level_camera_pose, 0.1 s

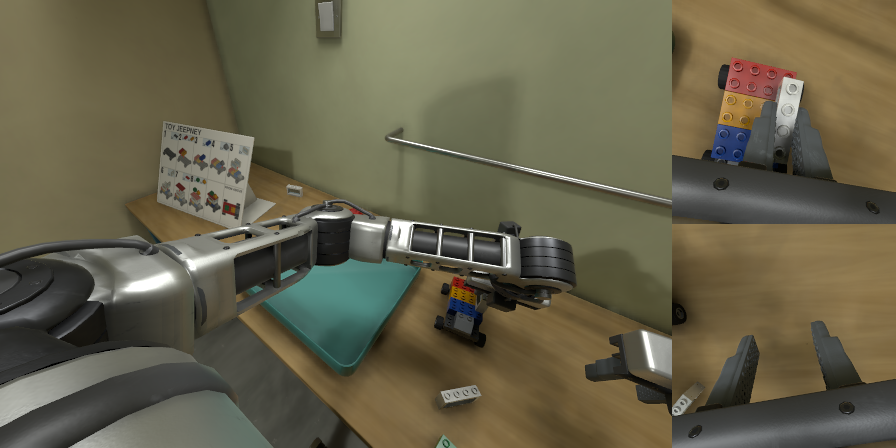R 403 381 121, 13 96 24, 89 0 -46, 46. L 310 409 294, 22 88 43, 89 0 -46, 14. Base. Head 35 38. Camera 1245, 0 62 79, 100 0 0
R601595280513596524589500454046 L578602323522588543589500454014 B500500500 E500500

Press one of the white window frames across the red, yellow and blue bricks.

L578605323522588542589500454000
